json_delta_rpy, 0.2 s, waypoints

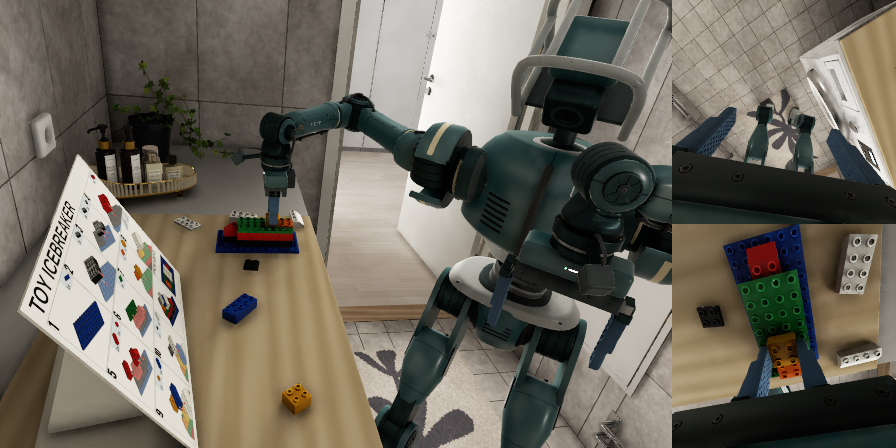R 215 -529 87, 0 0 -100, -73 -68 0, 30. L 438 79 222, 0 0 -100, 0 -100 0, 110. Base. Camera 957 57 562, -78 -43 -45, -53 84 12

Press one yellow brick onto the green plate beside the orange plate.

{"right": {"position": {"x": 0.0, "y": 0.0, "z": -8.0}, "rotation": {"roll": 0.0, "pitch": 0.1, "yaw": 0.0}, "grip": 0.19}, "left": {"position": {"x": 0.1, "y": -0.1, "z": -0.1}}, "base": {"forward": -0.1, "left": -0.2, "turn_left": 0.0}}
